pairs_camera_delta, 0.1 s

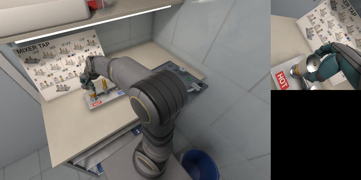R -238 -16 633, 0 64 77, -81 -45 38, 44, tips 13 10 104, 21 67 105, 6 68 105. Base. Head -34 50. Camera 591, 0 -64 -76

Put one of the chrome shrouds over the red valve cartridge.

position x=+0 y=+3 z=+2 grip=-15 thumb thumb_x=+0 thumb_y=+14 thumb_z=-2 index index_x=-1 index_y=-7 index_z=-1 middle middle_x=+0 middle_y=-7 middle_z=-2 | base forward=+0 left=+0 turn_left=+0.0 | head pan=-0.1 tilt=+0.0
